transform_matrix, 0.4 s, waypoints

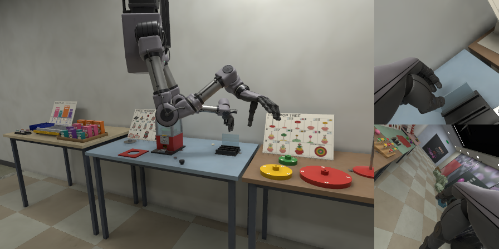R 480 -354 354, 5 -39 -92, 70 -64 31, 96, tips 15 -12 123, 26 105 124, 5 106 125, -16 106 122, -40 102 103. L 525 375 154, -1 -2 -100, -50 -87 2, 18, tips 14 -30 124, 22 -63 126, 5 -63 125, -11 -40 66, -27 -37 59. Base. Camera 139 -1209 524, 4 98 -20, 100 -5 -4
right matrix: 0.711 0.701 0.047 0.480 0.661 -0.644 -0.385 -0.354 -0.240 0.305 -0.922 0.354; gripper: 0.096; thumb: 0.015 -0.012 0.123; index: 0.026 0.105 0.124; middle: 0.005 0.106 0.125; ring: -0.016 0.106 0.122; little: -0.040 0.102 0.103
left matrix: 0.866 -0.499 -0.015 0.525 -0.499 -0.866 -0.019 0.375 -0.003 0.024 -1.000 0.154; gripper: 0.018; thumb: 0.014 -0.030 0.124; index: 0.022 -0.063 0.126; middle: 0.005 -0.063 0.125; ring: -0.011 -0.040 0.066; little: -0.027 -0.037 0.059
base: 0.000 0.000 0.000

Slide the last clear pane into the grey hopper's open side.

left matrix: 0.862 -0.506 -0.023 0.526 -0.507 -0.861 -0.029 0.375 -0.005 0.036 -0.999 0.116; thumb: 0.015 -0.030 0.124
